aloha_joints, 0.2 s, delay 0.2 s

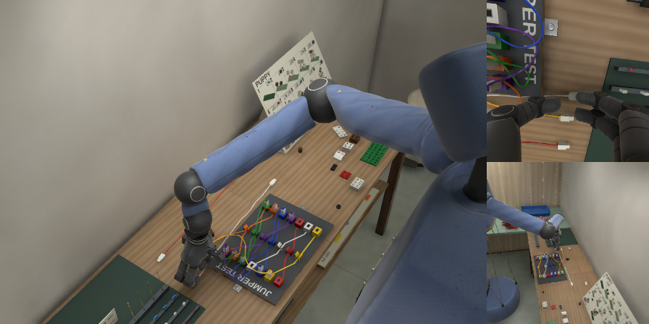R joints 71 19 -100 93 -72 -23 62, 699 29 33, 8 2 -100, -19 98 0, 22, tips 0 -23 159, 15 21 160, -15 21 160. Torso joints 844. Base. Camera -80 654 1445, 49 -52 -69, -73 -68 -1
[1.241, 0.324, -1.744, 1.619, -1.263, -0.403, 1.075, 0.14, 0.000, -0.023, 0.159, 0.015, 0.021, 0.160, -0.015, 0.021, 0.160, 0.844, 0.000, 0.000, 0.000]

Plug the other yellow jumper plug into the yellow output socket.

[1.270, 0.316, -1.777, 1.594, -1.237, -0.354, 0.755, 0.13, 0.000, -0.024, 0.159, 0.015, 0.020, 0.160, -0.015, 0.020, 0.160, 0.844, 0.000, 0.000, 0.000]
